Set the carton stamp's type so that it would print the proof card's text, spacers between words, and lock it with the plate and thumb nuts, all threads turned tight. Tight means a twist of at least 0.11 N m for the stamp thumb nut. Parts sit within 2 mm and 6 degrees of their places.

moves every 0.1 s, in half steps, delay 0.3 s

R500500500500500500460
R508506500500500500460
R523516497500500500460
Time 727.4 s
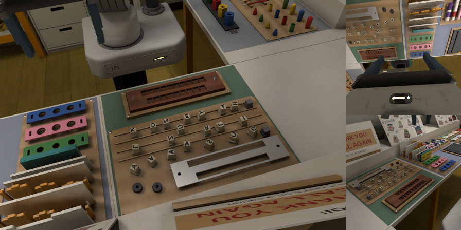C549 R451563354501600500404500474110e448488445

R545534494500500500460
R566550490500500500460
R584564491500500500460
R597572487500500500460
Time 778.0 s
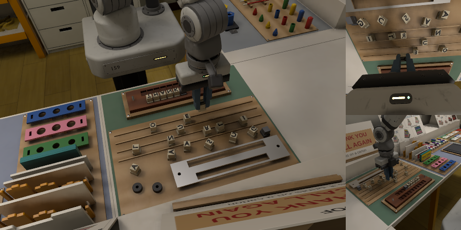C549 R511619369501600500405500469014e473498425

R489498540502416500500
R487498540500416500500
R486500542500416500500
R487502540500418500500
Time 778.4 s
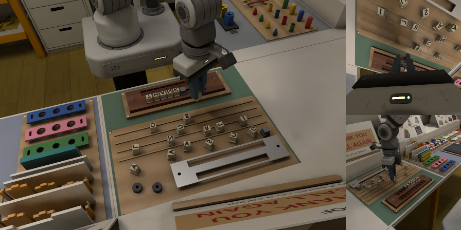C549 R509617376501600500432501427014e470495431

R490506535500426500500
R491508531500436500500
R493510523500452500500
R494512515500468500500
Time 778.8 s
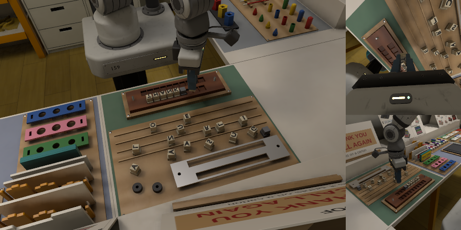C549 R506617385501600500487500401014e467492436

R498512508
R499510504500496500500
R500508500
hold
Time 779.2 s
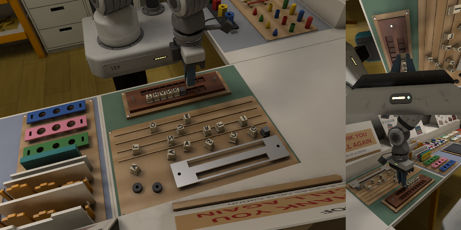C549 R505619390501600500524500403014e467492438

hold
R500500500
hold
hold
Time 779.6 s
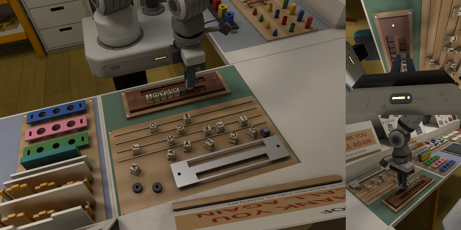C549 R505621390501600500526500403014e467492437

R500508500
R500514500
R500516500
R500514500
R500512500
R500510500
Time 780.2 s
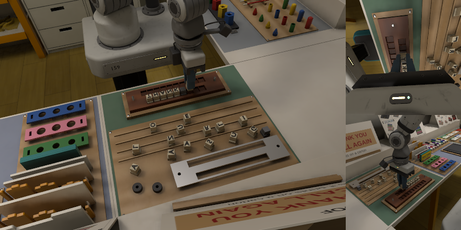C549 R505623390501600500526500403014e468492436

R500510502500498500500
R500510500
R500508500
hold
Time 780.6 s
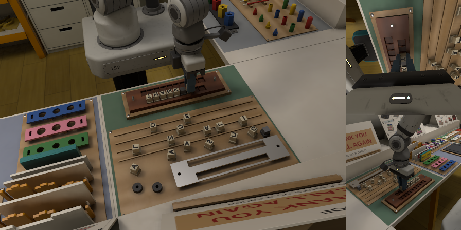C549 R505625390501600500526500403014e470493434

hold
R500500500500500500512
hold
hold
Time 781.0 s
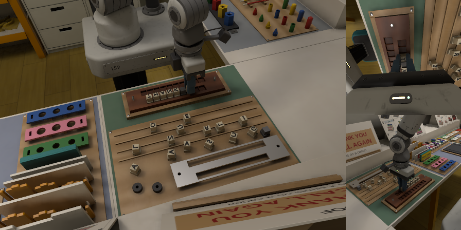C549 R505627391501600500526500404014e470494434

hold
hold
R500500500
R500490500
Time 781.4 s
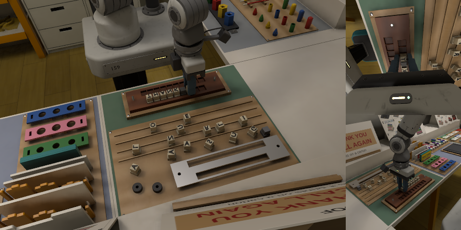C549 R505627391501600500526500404026e470494434

R500474500
R494464492500502500500
R486470482
R472482463500504500500
R458490443500506500500
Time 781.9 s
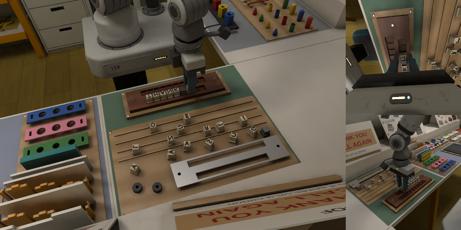C549 R504623390501600500526500404026e469493435

R443494425500508500500
R434500413500510500500
R434506413500508502500
R440510423500508502500
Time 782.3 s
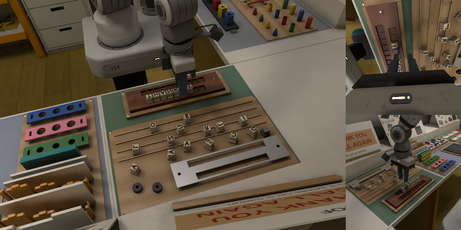C549 R496619379501600500522500402026e464493433

R452514440
R467518457498504502500
R481518475
R492510490500502500500
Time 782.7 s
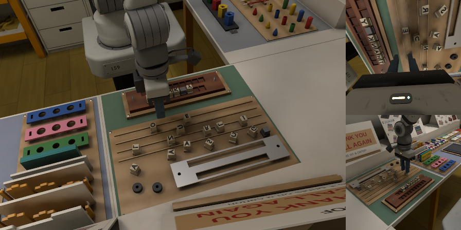C549 R484621364501600501517500401026e462495425

R498504498
hold
hold
hold
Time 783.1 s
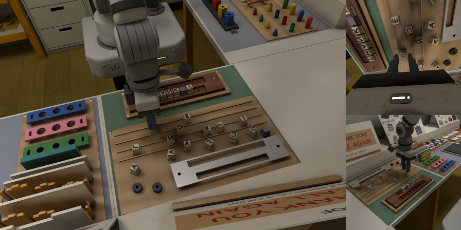C549 R480624360501600500515500401026e461497420

R500514500
R502528500
R502526500
R500514502
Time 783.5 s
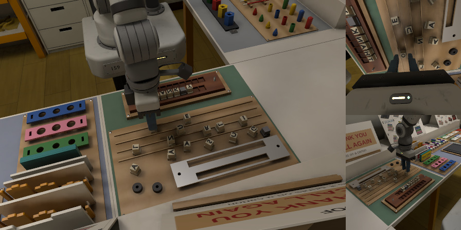C549 R480624359501600500515500401026e461497419

R500506502
R500502500
hold
hold
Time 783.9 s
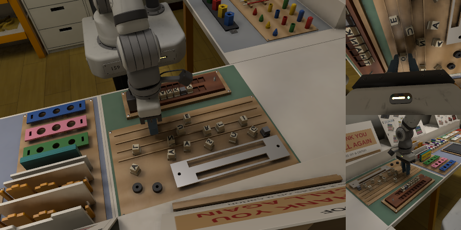C549 R480628360501600500515500401026e462499416

R500500500500500500474
R500500500
hold
hold
hold
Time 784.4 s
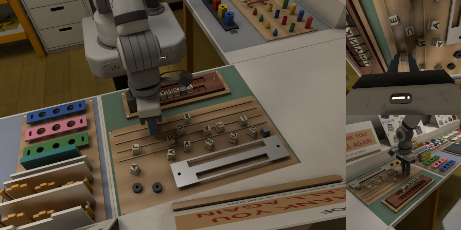C549 R481629360501600500515500401026e463499416

hold
R500496500
R500476500
R502456502
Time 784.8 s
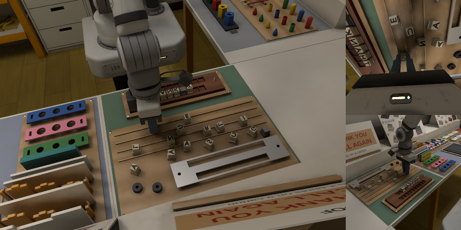C549 R481629360501600500515500401014e463499416

R511450513
R524458528500498500500
R542472549500494500500
R559482567500492500500
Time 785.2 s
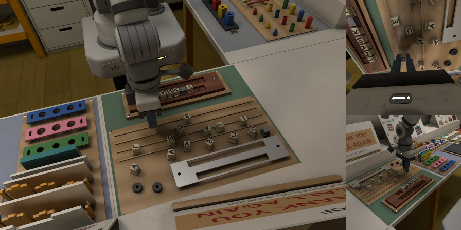C549 R481621361501600500515500401014e461496422

R573490584500492500500
R581498593500492500500
R574504587502492498500
R565508574502492498500
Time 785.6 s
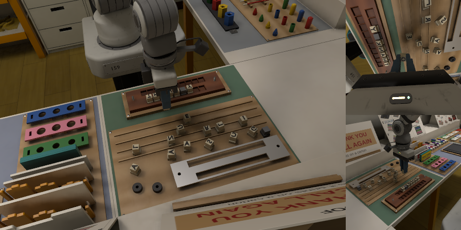C549 R491617371500600499519499402014e462494429

R547512554500494498500
R530512538500496500500
R514512518
R505512505
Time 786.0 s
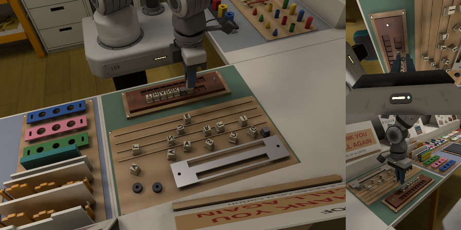C549 R506618388500600500525500403014e467492437

R502510500
hold
hold
R500500500
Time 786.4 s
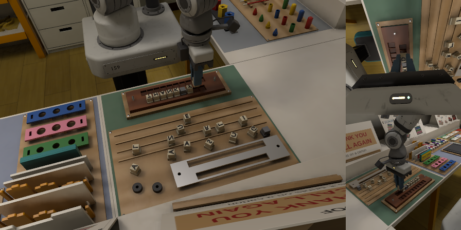C549 R509621392500600500526500403014e469492438

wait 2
R498508500
R498514500
R500516500
R500514500
R500512500
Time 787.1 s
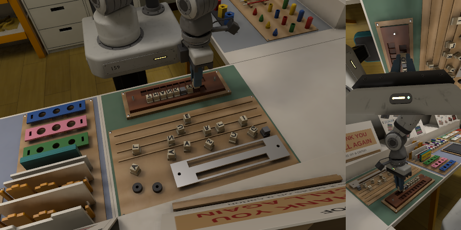C549 R509622392500600500526500403014e470493437

R500510500
R500510500
R500512500
hold
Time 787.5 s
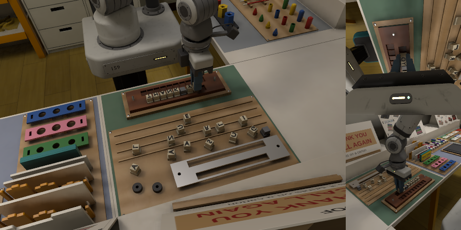C549 R509625392500600500526500403014e472494435

hold
hold
R500502500500500498512
hold
R500502500500500500500
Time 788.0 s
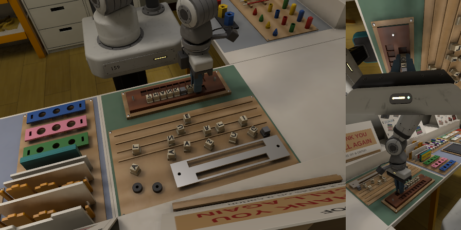C549 R509627392500600500526500403014e473494434

hold
R500488500
R498470500
R497464495500506500500
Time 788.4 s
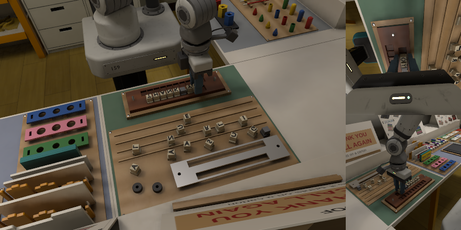C549 R509627392501600500526500403026e473494434

R495470485500518500500
R491480469500538500500
R484488451500558500500
R479494438500574500500
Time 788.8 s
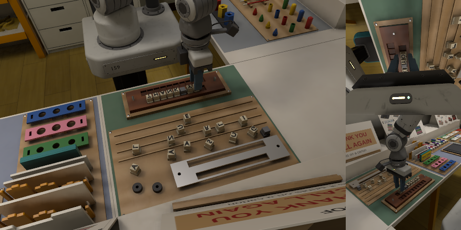C549 R509622391501600500524499403026e470493436

R478498427500586500500
R475500422500592500500
R475502422500596500500
R476506427500590500500
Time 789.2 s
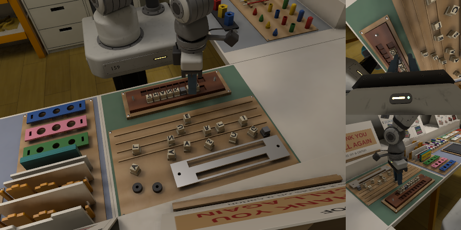C549 R506619382501600500485500401026e468493433

R480510436500578500500
R483514449500562500500
R488518462500544502500
R493516478500526502500
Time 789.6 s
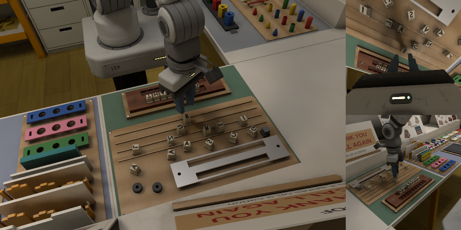C549 R500620364501600500421501438026e469498422

R498510491
R500504500498502500500
hold
hold
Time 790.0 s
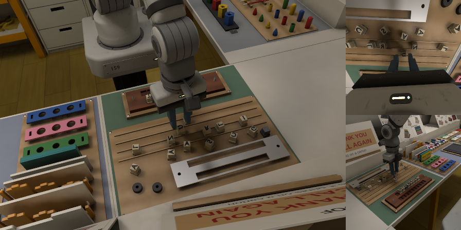C549 R498623357500600501407500463026e469500417

hold
R500514500500498500500
R500528500500494500500
R500528500
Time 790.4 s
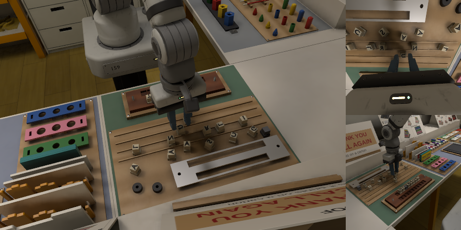C549 R498624357500600500407500464026e469500417

R500514500
R500504502
hold
hold
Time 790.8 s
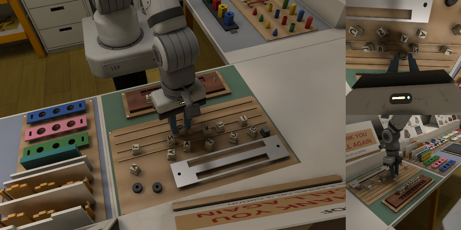C549 R498628357500600500408500461026e471502414

hold
R500500498500500500474
hold
R500500500
hold
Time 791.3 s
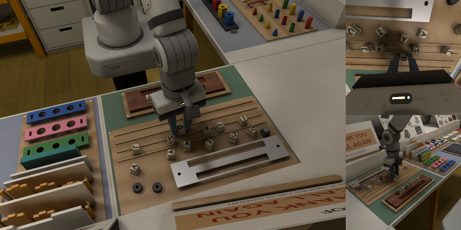C549 R498628357500600500408500461025e471502414

hold
hold
R500486500
R500464500
R503452507500494500500
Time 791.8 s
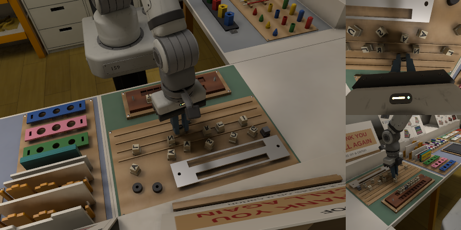C549 R498629357500600500408500461014e471502414

R506454518500482500500
R513466532500464500500
R521476550502444500500
R528486564502426500500
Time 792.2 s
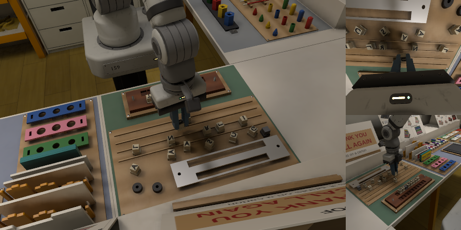C549 R498622357500600500408500460014e469500418

R532494575500414500500
R535498580500408498500
R534500584500408500500
R534502577500414500500
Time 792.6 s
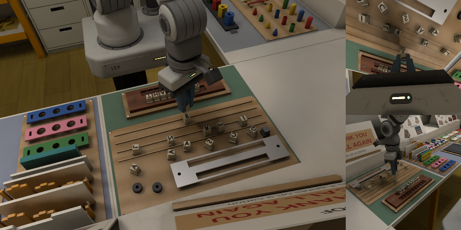C549 R502617367500600500431500428014e468496426

R529506568502422500500
R523510552502438500500
R516512537500456498500
R509512523500474498500
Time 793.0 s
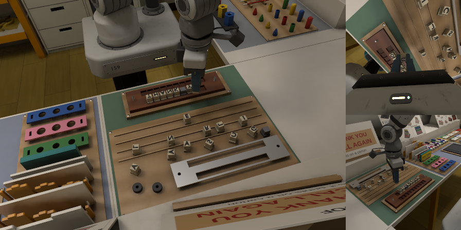C549 R510617384500600499490499400014e469493435

R504510509
R502510502
hold
R498502500
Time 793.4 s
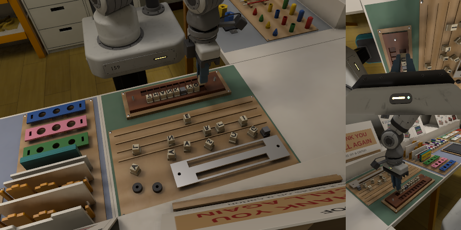C549 R514620393501600500526500404014e471493438

hold
hold
hold
R502508500
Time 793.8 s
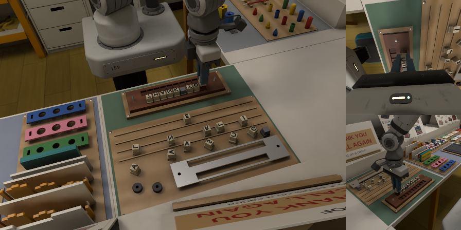C549 R514621393501600500526500403014e471493437

R502514500
R502516500
R500514500
R500512500
R500510500
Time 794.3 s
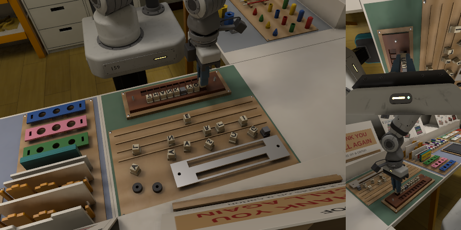C549 R514622393501600500526500403014e472493436

R500510500
R498510502
R498508500
hold
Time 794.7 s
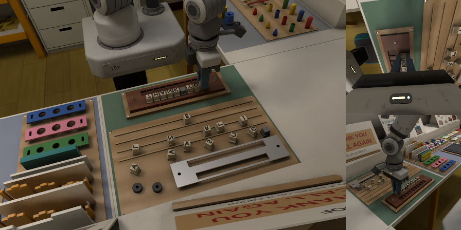C549 R514625393501600500526500403014e474494435

hold
R500500500500500502512
hold
hold
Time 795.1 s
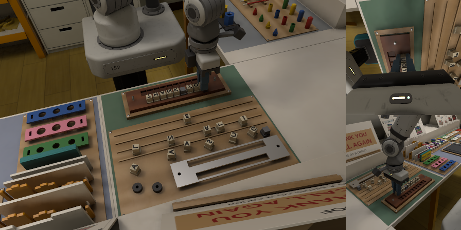C549 R514626393501600500526500403014e475495434

hold
R500490500
R500472500
R502464492500502500500
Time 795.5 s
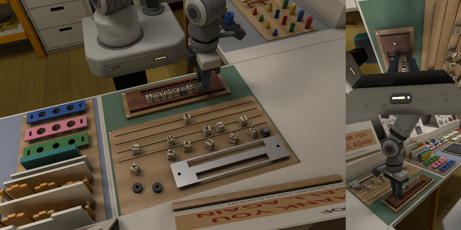C549 R514627393500600500526500403026e475495434

R506470481500508500500
R513482460500518500500
R522488441500526500500
R528494422500534500500
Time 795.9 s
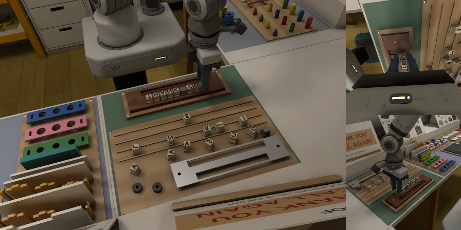C549 R514621392500600500525500403026e472493436

R533498409500540500500
R535500403500542500500
R535502401500542500500
R533506409500540500500
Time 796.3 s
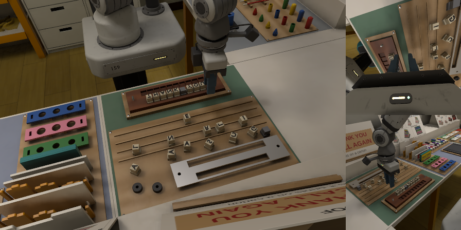C549 R519619378500600500504500400026e477498428

R529512418498536500500
R523516437498530500500
R516518457498520500500
R510516474500510500500
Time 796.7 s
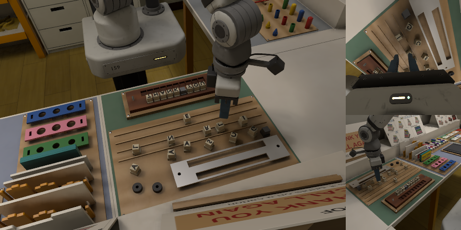C549 R525619360500600501477501403026e482504418

R505510489500504500500
hold
R500500502
hold
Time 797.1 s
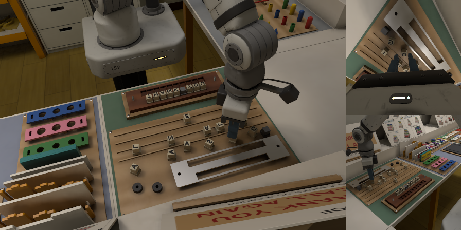C549 R529623350500600501462501408026e485510410

hold
R500512502
R498524502
R498522500
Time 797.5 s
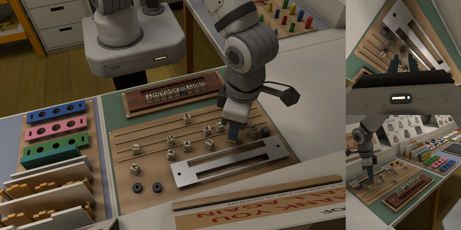C549 R529623349500600500461500408026e486510410

R500512500
R500504500
hold
hold
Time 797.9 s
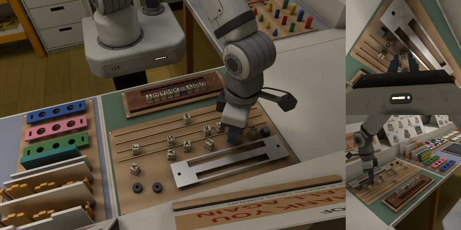C549 R529627349500600500461500408026e487512409

hold
R500500500500500500474
hold
hold
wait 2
